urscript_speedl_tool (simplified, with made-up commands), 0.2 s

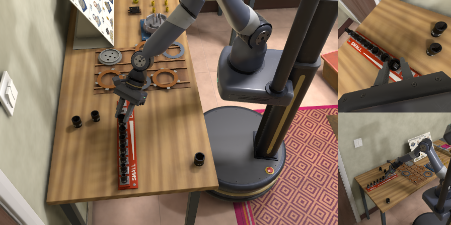R -162 970 742, -36 77 -52, -83 0 56, 28. Base. Camera 1045, 1 79 62, 100 -1 0

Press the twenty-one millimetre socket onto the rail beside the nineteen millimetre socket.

speedl(in_tool([0.000, -0.002, 0.000, 0.00, 0.00, 0.00]), a=5)
rq_move(255)
set_base([0.000, 0.000, 0.00])
